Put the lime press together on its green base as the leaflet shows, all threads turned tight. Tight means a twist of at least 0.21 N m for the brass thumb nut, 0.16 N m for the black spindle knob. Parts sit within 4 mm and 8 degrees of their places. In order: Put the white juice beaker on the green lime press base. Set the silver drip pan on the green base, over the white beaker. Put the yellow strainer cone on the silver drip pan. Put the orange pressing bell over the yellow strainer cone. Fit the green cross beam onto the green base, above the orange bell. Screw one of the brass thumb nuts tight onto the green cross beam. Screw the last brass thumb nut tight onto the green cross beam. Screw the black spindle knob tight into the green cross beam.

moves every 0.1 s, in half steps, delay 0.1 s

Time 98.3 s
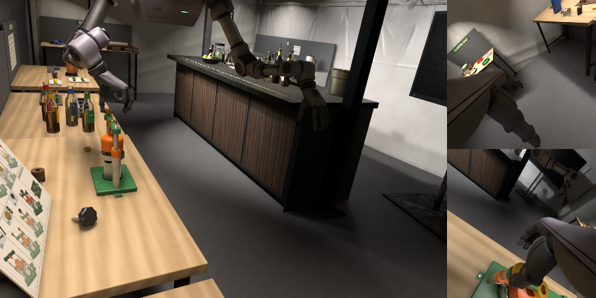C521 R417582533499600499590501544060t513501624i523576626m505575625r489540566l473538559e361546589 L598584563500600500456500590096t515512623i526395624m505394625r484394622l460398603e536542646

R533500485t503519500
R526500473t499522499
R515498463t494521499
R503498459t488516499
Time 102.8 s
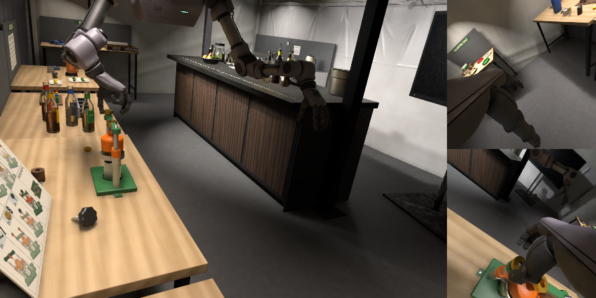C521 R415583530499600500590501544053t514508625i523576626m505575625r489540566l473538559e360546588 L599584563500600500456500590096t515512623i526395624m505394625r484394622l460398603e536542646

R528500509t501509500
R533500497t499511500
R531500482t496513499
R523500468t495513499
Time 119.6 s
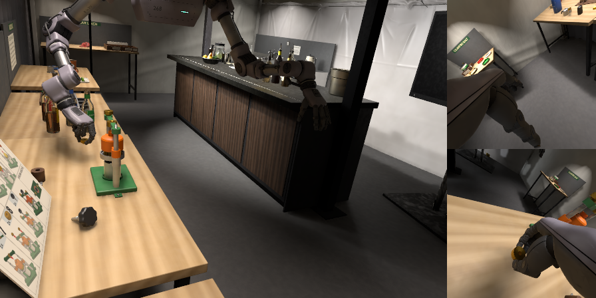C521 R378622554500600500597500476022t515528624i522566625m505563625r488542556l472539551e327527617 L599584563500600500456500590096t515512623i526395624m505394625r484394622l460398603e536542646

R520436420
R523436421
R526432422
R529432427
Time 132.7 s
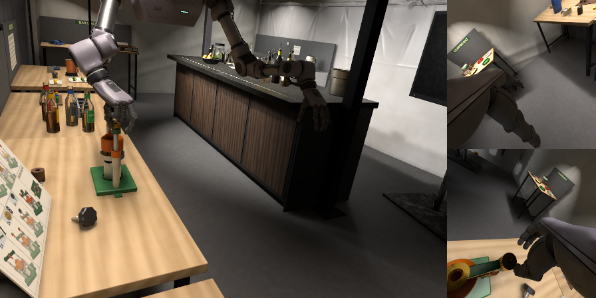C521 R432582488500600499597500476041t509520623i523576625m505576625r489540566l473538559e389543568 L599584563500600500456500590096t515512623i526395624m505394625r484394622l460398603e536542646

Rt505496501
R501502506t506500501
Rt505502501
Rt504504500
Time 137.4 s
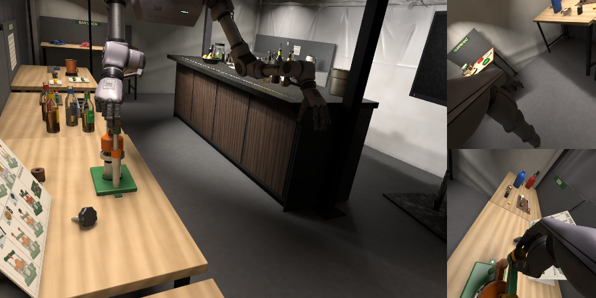C521 R428583492500600500511500401020t512528624i522564625m505561625r488543556l472540551e400553591 L599584563500600500456500590096t515512623i526395624m505394625r484394622l460398603e536542646

R504498500498562501500
R504500500498564501500
R505500497500564500500
R505498497502562499500t511536484
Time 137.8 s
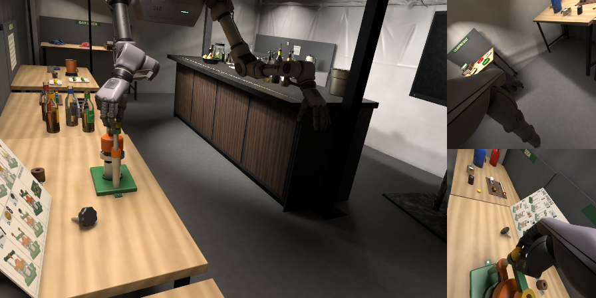C521 R428583492500600499465499406020t511528624i522564625m505561625r488543556l472540551e411552592 L599584563500600500456500590096t515512623i526395624m505394625r484394622l460398603e536542646

R503498498501562502500
R503498498501554502500t514537484
R502500499499480498500
hold
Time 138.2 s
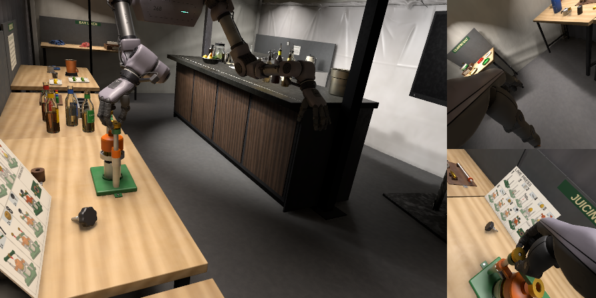C521 R428583492500600500435500424019t509528624i522563625m505561625r488543556l472540551e418548587 L599584563500600500456500590096t515512623i526395624m505394625r484394622l460398603e536542646

R502498499500482500500t515537483m500485492
hold
hold
R504500495500520500500t511537484i498479492m500487494
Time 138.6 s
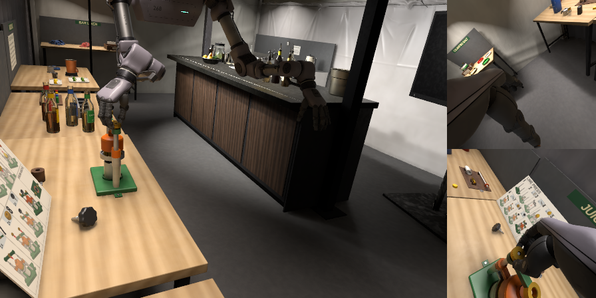C521 R427583493500600499449499414019t514528624i522564626m505559624r488543556l472540551e415550590 L599584563500600500456500590096t515512623i526395624m505394625r484394622l460398603e536542646

R504498495500536500500
R506498494502528499500
hold
R504498495499504498500
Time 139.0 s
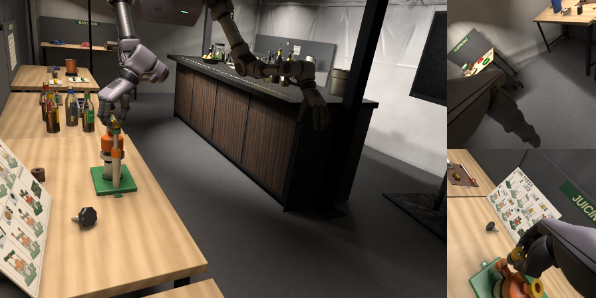C521 R427583493500600500435500424019t512528624i522564626m505560625r488543556l472540551e417548588 L599584563500600500456500590096t515512623i526395624m505394625r484394622l460398603e536542646

hold
R504498495500502500500
Rt511528490i499484494m500490495
Rt504510498i499495499m500496499
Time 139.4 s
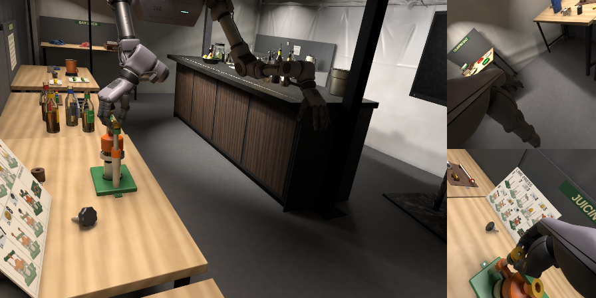C521 R427583493500600499435499424019t512528624i522564626m505560625r488543556l472540551e417548588 L599584563500600500456500590096t515512623i526395624m505394625r484394622l460398603e536542646

Rt500499500i500501500m500501500
hold
R503498498i500501500
Rt502500500i500501500m500501500
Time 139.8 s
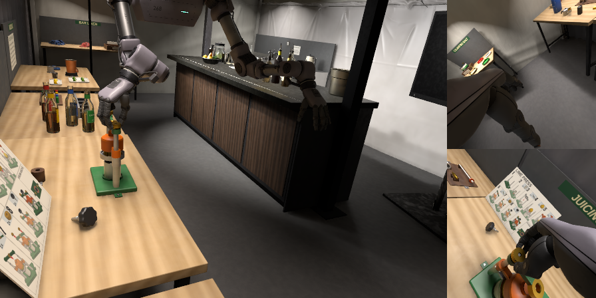C521 R428583492500600499435499424024t510525624i522565626m505562625r488543556l472540551e417548588 L599584563500600500456500590096t515512623i526395624m505394625r484394622l460398603e536542646

Rt502498500i500503500m500502500
Rt503496499i501506499m500508499r500499503l500499502
Rt504494499i501508499m500512499r500498506l501498505
Rt503496500i500505500r500497507l501498507
R497498502t501500500i500501500m500503500r500499506
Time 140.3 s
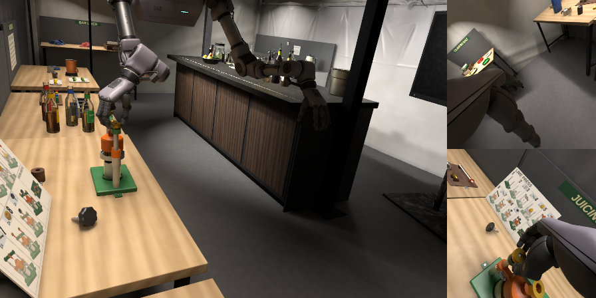C521 R428583492500600499434500424034t514521624i523571625m505570625r488541558l473539553e418548587 L599584563500600500456500590096t515512623i526395624m505394625r484394622l460398603e536542646

R485480506t500499501i500502501m500502501r500500504l500500504
R469464511t500495500i501506500m500505501r500500503
R441460519507496508500t500491500i501509500m500509500r500500502
R417470521513492513500t500490500i501511500m500510500
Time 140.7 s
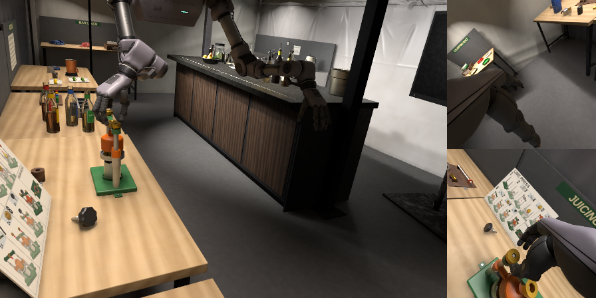C521 R425579493500600499434500424042t515518624i523575626m505576625r489540565l473538559e416549588 L599584563500600500456500590096t515512623i526395624m505394625r484394622l460398603e536542646

R401492517517488520500t500490500i501510500m500510500
R397512510519484524500
R405532508520484525500
R415544506517486525500
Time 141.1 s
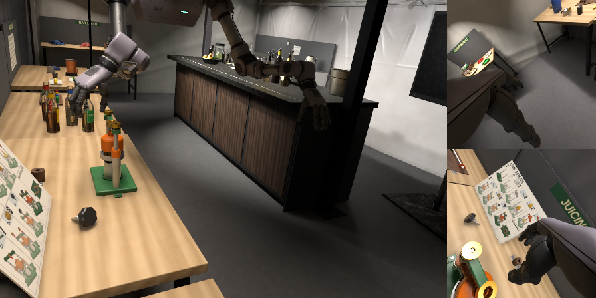C521 R405576497487599510441500419066t515506624i524588626m505588625r489540566l473538559e402552587 L599584563500600500456500590096t515512623i526395624m505394625r484394622l460398603e536542646

R435546508513488522500
R455538511510490517500
R481520507
R494508501
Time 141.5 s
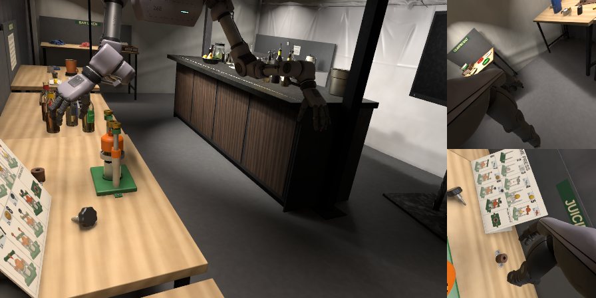C521 R390584499471594518448500414068t515505624i524588626m505589625r489540566l473538559e393552589 L599584563500600500456500590096t515512623i526395624m505394625r484394622l460398603e536542646

hold
R500500500501500502500
hold
R502500499500500500500
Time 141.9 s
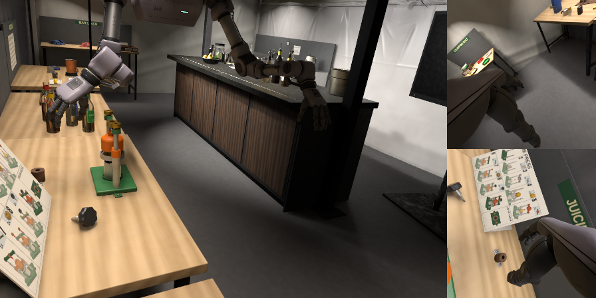C521 R389586500469593518450500414068t515505624i524588626m505589625r489540566l473538559e392553589 L599584563500600500456500590096t515512623i526395624m505394625r484394622l460398603e536542646

hold
R500500500 B505501500
B515502500
B526503500
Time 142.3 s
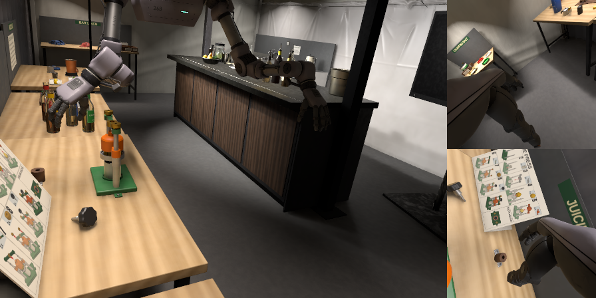C521 R389586499469593519450500414068t515505624i524588626m505589625r489540566l473538559e393553588 L599584563500600500456500590096t515512623i526395624m505394625r484394622l460398603e536542645

B536504500
B544505500
B552506500
B558507501
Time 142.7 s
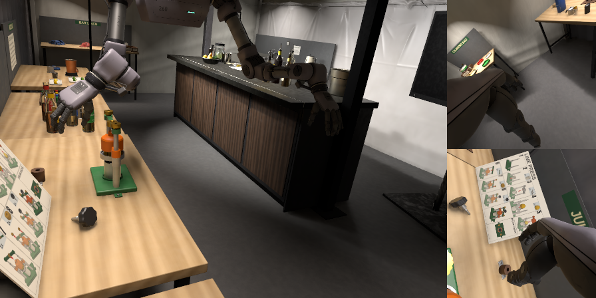C521 R398586485469593519450500414068t515505624i524588626m505589625r489540566l473538559e400553576 L608584548500600500456500590096t515512623i526395624m505394625r484394622l460398603e544542633

B562507501
B566508500
B568508500
B568508500
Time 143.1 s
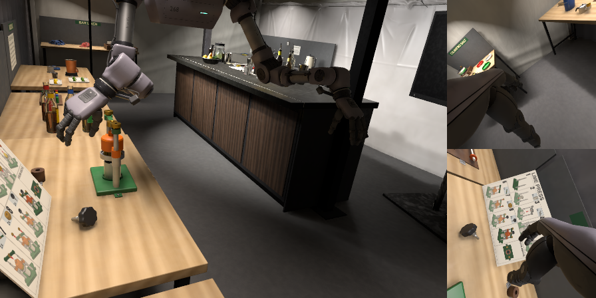C521 R413586462469593518450500414068t515505624i524588626m505589625r489540566l473538559e415553554 L624584525500600500456500590096t515512623i526395624m505394625r484394622l460398603e559542611

B564507501
B561507501
B556507500
B550506500
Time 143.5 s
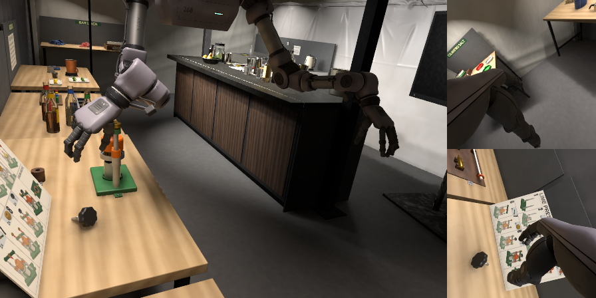C521 R429586438469593518450500413068t515505624i524588626m505589625r489540566l473538559e431553530 L639584502500600500455500589096t515512623i526395624m505394625r484394622l460398603e574542587

B542505500
B532504500
B523503500
B511501500
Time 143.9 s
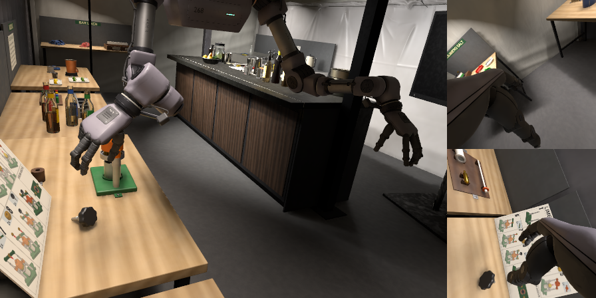C521 R439586424469593518450500414068t515505624i524588626m505589625r489540566l473538559e441553514 L649584488500600500455500590096t515512623i526395624m505394625r484394622l460398603e585542572

hold
hold
hold
hold
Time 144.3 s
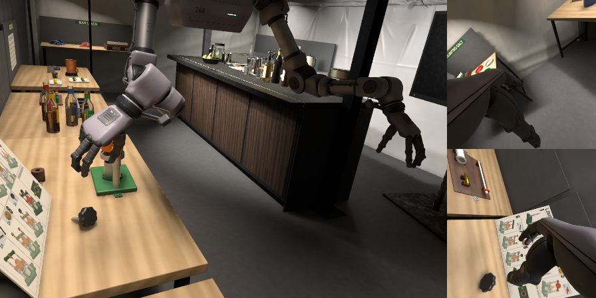C521 R439586423469593519450500414068t515505624i524588626m505589625r489540566l473538559e442553512 L649584487500600500455500590096t515512623i526395624m505394625r484394622l460398603e586542569

hold
hold
R485522509504496507500
R469546518509492515500
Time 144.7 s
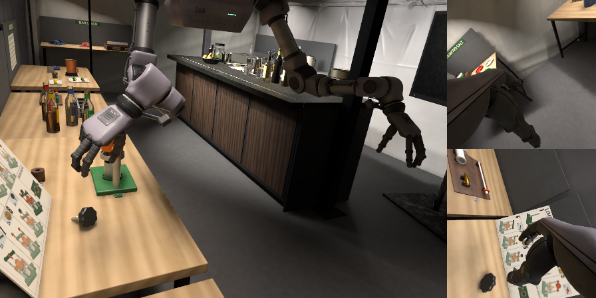C521 R439586423469593518450500413068t515505624i524588626m505589625r489540566l473538559e442553512 L649584487500600500455500590096t515512623i526395624m505394625r484394622l460398603e586542569

R463566531511488522500
R464578540513486525500
R470586548512486528500
R475584548511486526500
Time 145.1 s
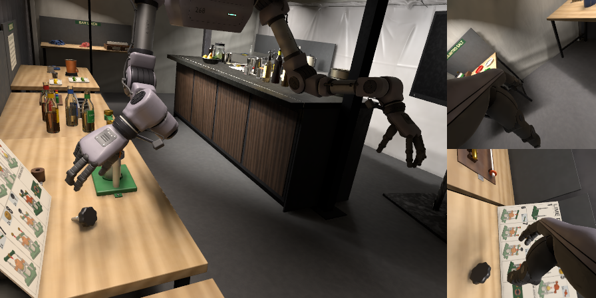C521 R430601430452584523458500409068t515505624i524588626m505589625r489540566l473538559e440554518 L649584487500600500455500590096t515512623i526395624m505394625r484394622l460398603e586542569

R481584546510486524500
R486574539508488521500
R491562528505492516500
R495546515502494508500
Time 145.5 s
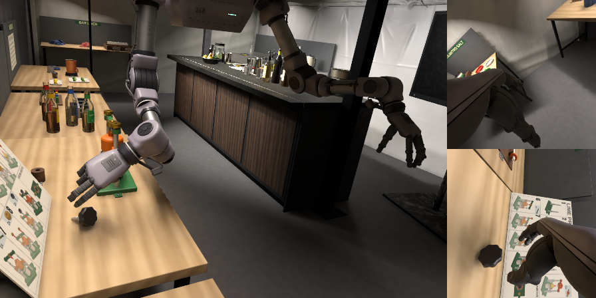C521 R426617439436573523466500406068t515505624i524588626m505589625r489540566l473538559e441555524 L649584487500600500455500589096t515512623i526395624m505394625r484394622l460398603e586542569

R498524504500498504500
hold
hold
hold
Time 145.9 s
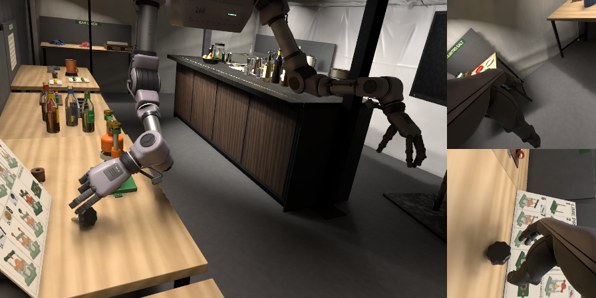C521 R426622440433571523468500405068t515505624i524588626m505589625r489540566l473538559e443555524 L649584487500600500455500590096t515512623i526395624m505394625r484394622l460398603e586542569

hold
hold
hold
R498500501
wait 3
R501520502
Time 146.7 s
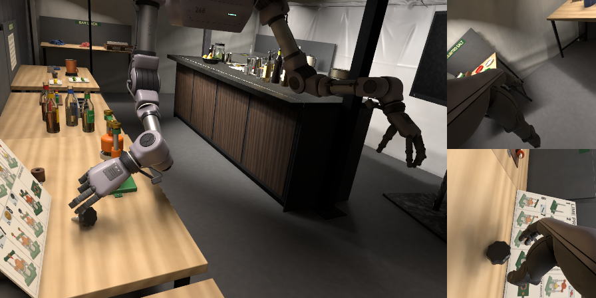C521 R425622441433571523468500405068t515505624i524588626m505589625r489540566l473538559e442555524 L649584487500600500455500590096t515512623i526395624m505394625r484394622l460398603e586542569

R499540503502498499500
R499546503
R500542500
R501536497
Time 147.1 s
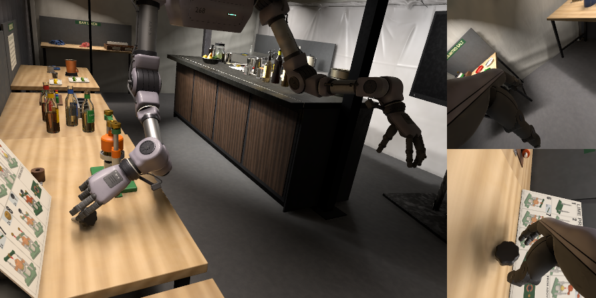C521 R425628441433571523468501405068t515505624i524588626m505589625r489540566l473538559e444555522 L649584487500600500455500589096t515512623i526395624m505394625r484394622l460398603e586542569

R500528500
R500516500
R500506500
hold
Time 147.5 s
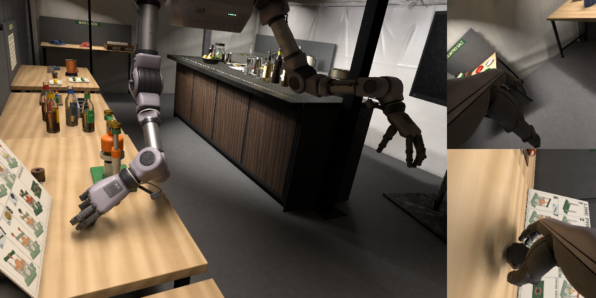C521 R425634441433571523468501405068t515505624i524588626m505589625r489540566l473538559e446554518 L649584487500600500455500589096t515512623i526395624m505394625r484394622l460398603e586542569

R500500500
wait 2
Rt500503500i500499500m500498500
Rt500506500i500496500m500495500
Rt500506500
Rt500505500i500495500m500495500
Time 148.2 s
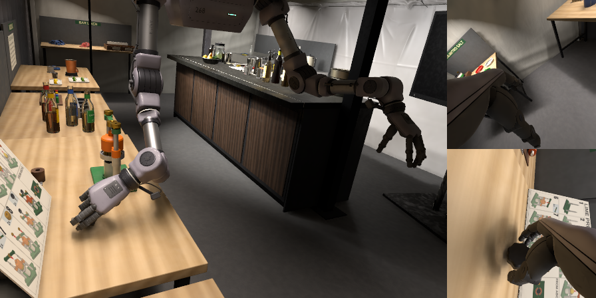C521 R425634441433571523468501405064t515508624i524587626m505587625r489540566l473538559e446554518 L649584487500600500455500590096t515512623i526395624m505394625r484394622l460398603e586542569

Rt500504500i500495500m500495500
Rt500504500i500495500m500495500
Rt500504500i500495500m500495500
Rt500499500i500495500m500500499
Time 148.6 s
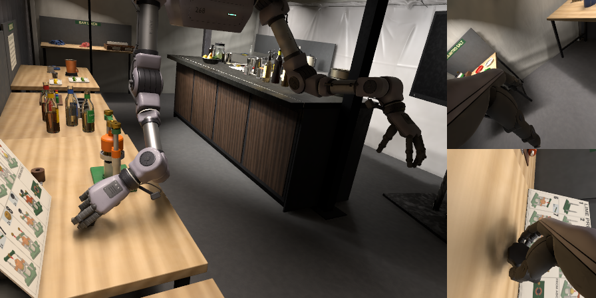C521 R425634441433571523468501405053t515513624i524581625m505581625r489540566l473538559e446554518 L649584487500600500455500590096t515512623i526395624m505394625r484394622l460398603e586542569

Rt500501500i500499500m500499500
Rt501512499i500496499m500495499r500500499l500500499
Rt502524496i499491499m500489498r500500497l500500497
Rt502530494i499486498m500486497
Rm500486496r500500497
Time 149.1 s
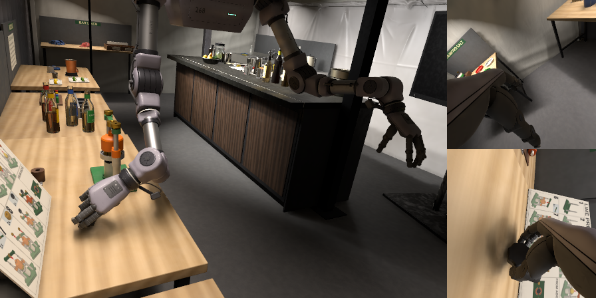C521 R425634441433571523468501405050t515515624i523579625m505579625r489540565l473538558e446554518 L649584487500600500455500590096t515512623i526395624m505394625r484394622l460398603e586542569

Rt502529493i499484497m500484496r500500497l500500498
Rl500500498
Rr500500497l500500498
Rr500501497l500501498
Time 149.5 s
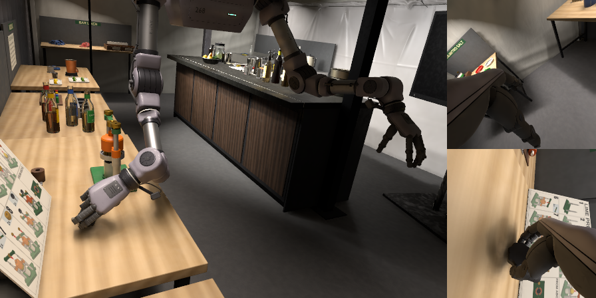C521 R425634441433571523468501405048t515515624i523578625m505579625r489540561l473538555e446554518 L649584487500600500455500590096t515512623i526395624m505394625r484394622l460398603e586542569

R500498500
R502486499498498497500r500501498l500501498
R502468496497496490500
R505446492495494484500r500501498l500501498
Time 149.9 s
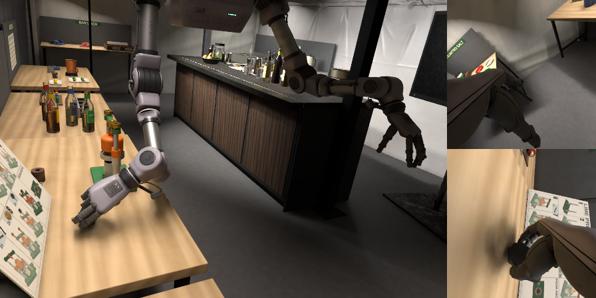C521 R426633441434572522469500405048t515515624i523578625m505579625r488541558l473539553e445555519 L649584487500600500455500590096t515512623i526395624m505394625r484394622l460398603e586542569

R510424485493492476500
R516410481491490470500
R518406480492488467500
R516406481492486467500
